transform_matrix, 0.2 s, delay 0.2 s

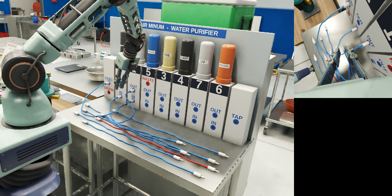R 584 145 161, 8 41 -91, 98 -19 0, 23. Base. Camera -316 -682 563, 76 55 -36, 60 -80 5
matrix: 0.170 0.982 0.083 0.584 0.892 -0.189 0.410 0.145 0.419 0.005 -0.908 0.161; gripper: 0.023
base: 0.000 0.000 0.000

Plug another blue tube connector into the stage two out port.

matrix: 0.036 0.999 0.021 0.577 0.907 -0.041 0.418 0.149 0.419 0.004 -0.908 0.107
